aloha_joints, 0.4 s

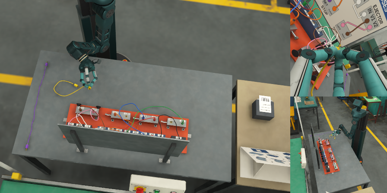R joints 69 2 137 77 -109 28, 403 -220 210, 97 -22 -11, -15 -88 46, 0, tips 0 -12 151, 0 0 145, -11 6 152. Torso joints 650. Base. Camera 1209 -311 1927, -33 20 -92, 38 92 6
[1.201, 0.038, 2.384, 1.352, -1.905, 0.495, 0.00, 0.000, -0.012, 0.151, 0.000, 0.000, 0.145, -0.011, 0.006, 0.152, 0.650, 0.000, 0.000, 0.000]

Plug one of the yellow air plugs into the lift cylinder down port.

[1.207, 0.040, 2.379, 1.356, -1.909, 0.493, 0.10, 0.000, 0.008, 0.139, -0.015, -0.009, 0.132, 0.017, -0.012, 0.128, 0.650, 0.000, 0.000, 0.059]
